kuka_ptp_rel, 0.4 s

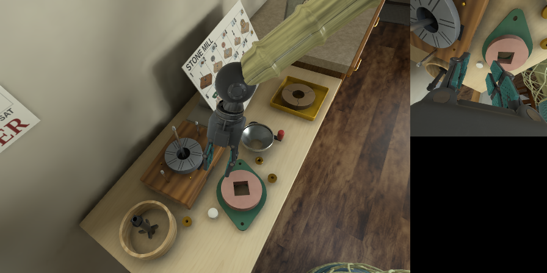R joints 136 25 37 106 -29 -42 107, 714 -34 133, -1 40 -92, -95 -28 -11, 46. Torso joints 576. Camera 526 183 675, 41 -41 -82, -80 -58 -12

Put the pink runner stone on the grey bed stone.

PTP_REL {A1 -1.16, A2 4.66, A3 1.08, A4 8.55, A5 -4.66, A6 -2.65, A7 -11.45}
